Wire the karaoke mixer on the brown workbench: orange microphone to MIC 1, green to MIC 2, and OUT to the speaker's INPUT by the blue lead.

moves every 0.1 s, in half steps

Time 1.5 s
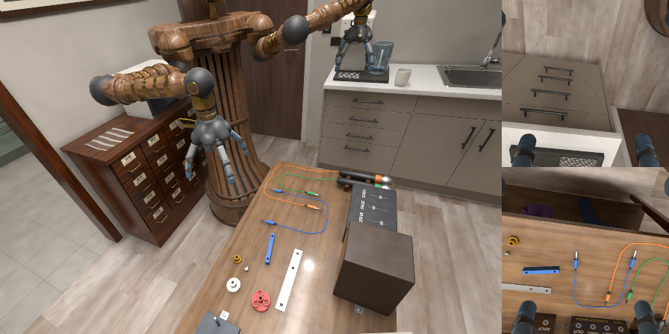C539 R461623407500600500588500548195t500390679i609500679m500609679r391500679e366564450 L628598566500600500412500452196t500610679i610500679m500390679r390500679e541544512

R501498502 L501500502
R501494502 L501496504
R499486504e506490498 L499486504e499492498
R499472504e506476498 L499474504e499478498
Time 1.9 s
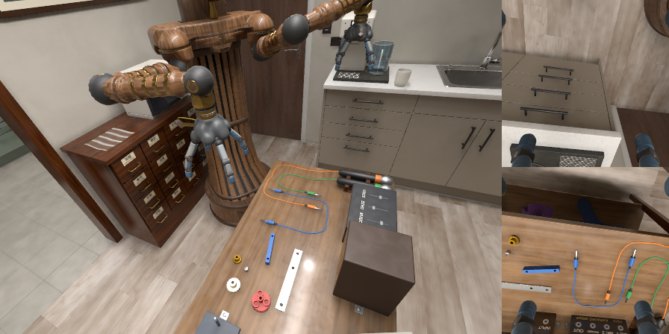C539 R461621407500600500588500548195t500390679i609500679m500609679r391500679e366563450 L628596566500600500412500452196t500610679i610500679m500390679r390500679e541543512

R499460504e508466497 L499464504e499468498
R501452504e509462497 L501454504e502464499
R501450502e509460497 L501450502e502462499
R501454502e508462497 L501456502e499462498
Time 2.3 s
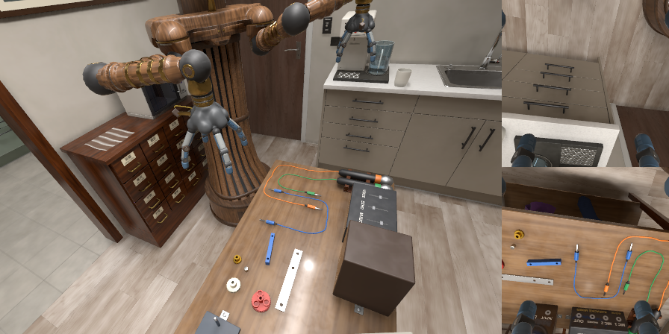C539 R461612407500600500588500548195t500390679i609500679m500609679r391500679e366554450 L628587567500600500412500452196t500610679i610500679m500390679r390500679e541534512

R501458502e508464497 L501462502e499464498
R499460504e508464497 L501460502e499464498
R499458504e508462497 L499458504e501464497
R501456502e508462497 L499458504e501462497
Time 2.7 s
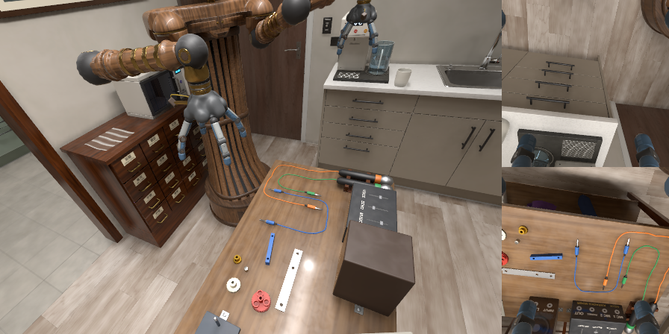C539 R461602407500600500588500548195t500390679i609500679m500609679r391500679e366545451 L628577567500600500412500452196t500610679i610500679m500390679r390500679e541525512

R501454502e508460497 L501456504e501460497
R501452504e508458497 L501456502e500460500
R499458504e508462497 L501462502e499466498
R499462504e508466497 L499462504e501468497
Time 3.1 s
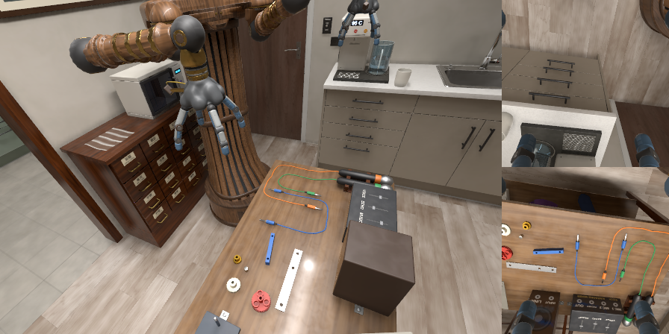C539 R461593407500600500588500548195t500390679i609500679m500609679r391500679e366535451 L628568566500600500412500452196t500610679i610500679m500390679r390500679e541515512

R501462502e507466496 L499460504e501466497
R501456502e508462497 L501458504e499462498
R499458504e508462497 L501460502e499464498
R499466504e507466496 L499468504e499468498
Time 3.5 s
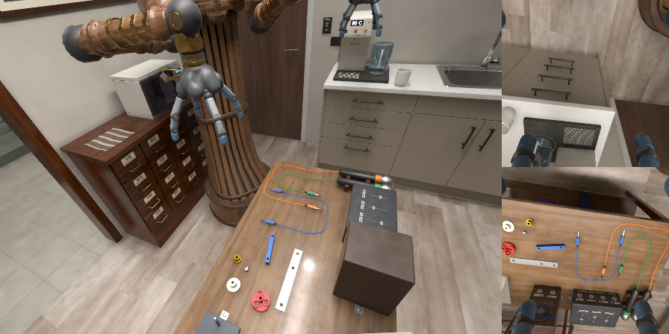C539 R461584407500600500588500548195t500390679i609500679m500609679r391500679e366526451 L628559566500600500412500452196t500610679i610500679m500390679r390500679e541506512

R501480502e507478496 L499482504e501478496
R501492502
hold
L501498502
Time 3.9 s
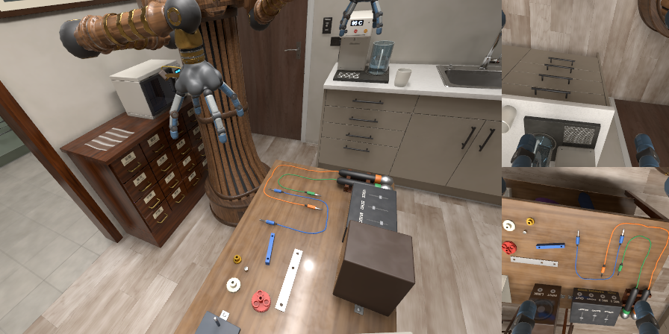C539 R461583407500600500588500548195t500390679i609500679m500609679r391500679e366523450 L628558566500600500412500452196t500610679i610500679m500390679r390500679e541503511

hold
hold
B501499502
B505492511
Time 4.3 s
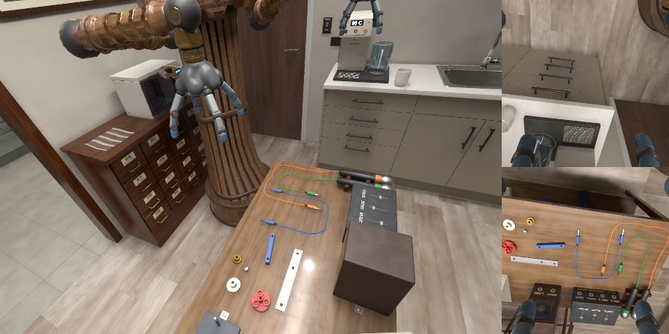C539 R461583407500600500588500548195t500390679i609500679m500609679r391500679e366523450 L627557567500600500412500452196t500610679i610500679m500390679r390500679e542503511

B513481527
B522470543
B528462554
B533457562
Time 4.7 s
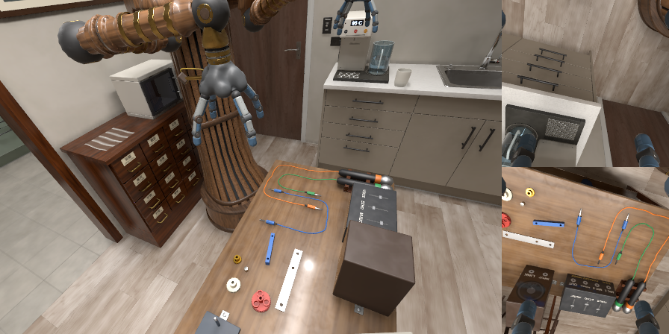C539 R478582397500600500581500558195t500390679i609500679m500609679r391500679e379524428 L625558576500600500419500442196t500610679i610500679m500390679r390500679e546503510

B535455566
B534455565
B530459560
B525467551
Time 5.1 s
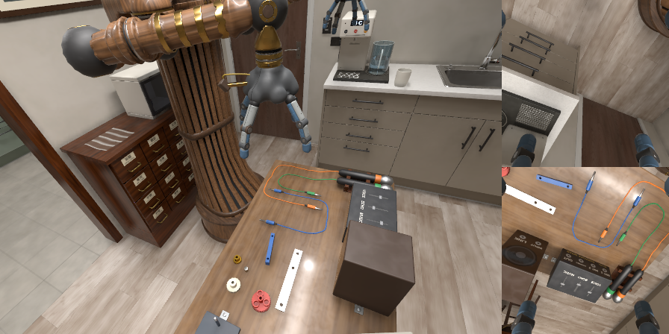C539 R511583383500600501567500574195t500390679i609500679m500609679r391500679e405523396 L616557588500600501433500426196t500610679i610500679m500390679r390500679e552503509

B519476537
B511486521
hold
hold
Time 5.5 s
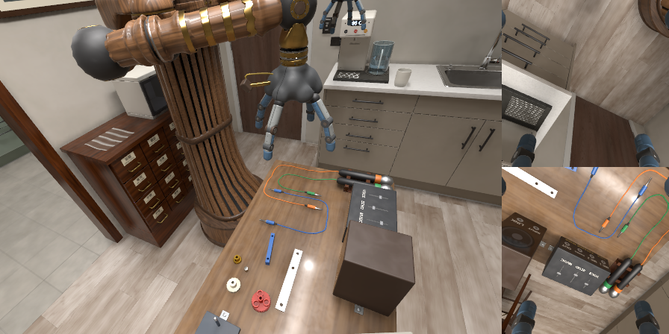C539 R521583381499600500563500578195t500390679i609500679m500609679r391500679e417523385 L614558592500600500437500422196t500610679i610500679m500390679r390500679e556503509

hold
hold
hold
hold
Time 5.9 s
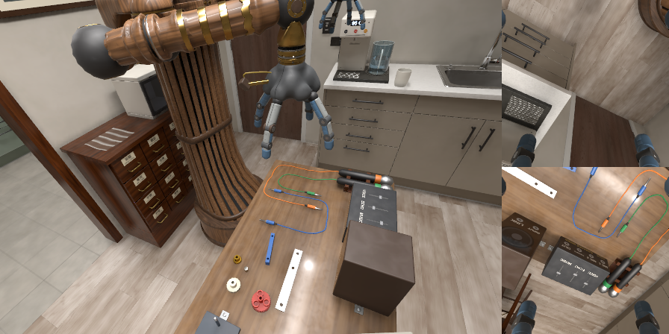C539 R520582382500600500563500578195t500390679i609500679m500609679r391500679e416523385 L614557593500600500437500422196t500610679i610500679m500390679r390500679e555503509

hold
hold
hold
hold
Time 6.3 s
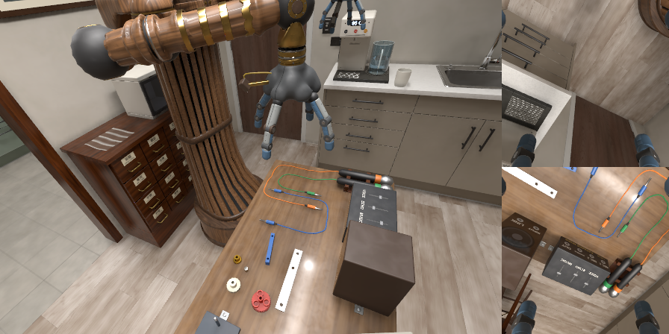C539 R520583381500600500563500578195t500390679i609500679m500609679r391500679e416523385 L614557592500600500437500422196t500610679i610500679m500390679r390500679e555503509

R502516512499502504500t500505500i495500500m500495500r505500500
R506534519501506508500t500510500i490500500m500490500r510500500
R508542523501508510500t500511500i489500500m500489500r511500500
R507542525502506512500t500509500i489500500m500489500r511500500
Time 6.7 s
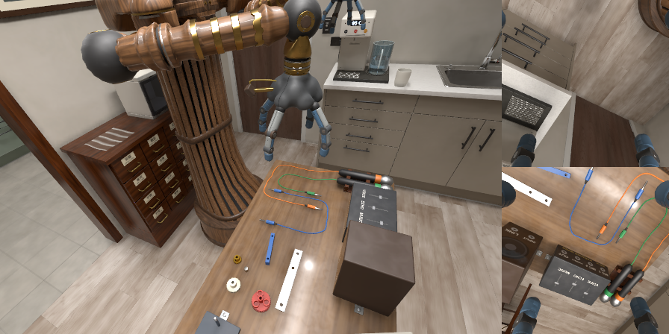C539 R521590385493600501566503575177t500401679i598500679m500598679r402500679e420526385 L614557592500600500437500422196t500610679i610500679m500390679r390500679e555503509

R505542528502506512500t500506500i489500500m500489500r511500500e543514502 L499500503
R507542527501508510500t500505500i489500500m500489500r511500500e541514503
R507542525501508510500t500506500i489500500m500489500r511500500e541520503
R506542523502506512500t500507500i489500500m500489500r511500500e539524504
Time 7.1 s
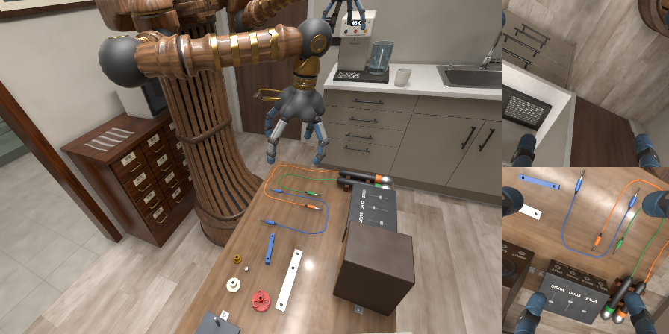C539 R523600390485599503570508571156t500409679i585500679m500585679r415500679e427529386 L614557592500600500437500422196t500610679i610500679m500390679r390500679e555503509

R506542523502506512500t500508500i489500500m500489500r511500500e542522505
R507544525501508510500t500508500i489500500m500489500r511500500e540520505
R507544525501508510500t500509500i489500500m500489500r511500500
R505542526501506510500t500509500i489500500m500489500r511500500
